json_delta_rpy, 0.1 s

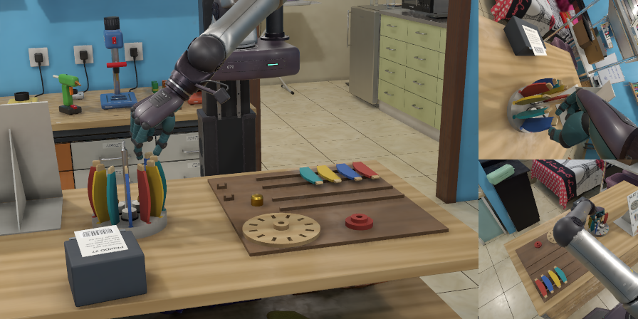R 595 -299 149, -30 -19 -93, 49 -87 2, 15, tips 15 26 124, 15 68 126, 7 44 70, -10 41 63, -22 40 58. Base. Camera 1966 -395 561, -93 20 -30, 21 98 -3

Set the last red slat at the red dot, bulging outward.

{"arm": {"position": {"x": 0.0, "y": 1.4, "z": 2.0}, "grip": 0.15, "middle": {"middle_x": -1.0, "middle_y": -0.1, "middle_z": 1.4}}}
